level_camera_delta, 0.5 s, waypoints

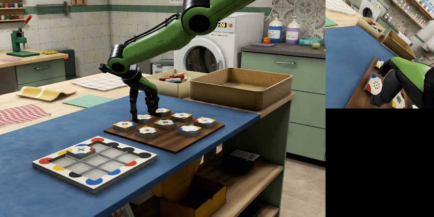R -64 370 1169, 4 100 -1, 63 -1 78, 66, tips 15 6 124, 24 87 125, 6 87 125, -10 40 66. Base. Camera 411, 0 29 96, 100 0 0

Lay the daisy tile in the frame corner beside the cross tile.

R500512500501500504501t500500500i500500500m500500500r500500500 B500500500
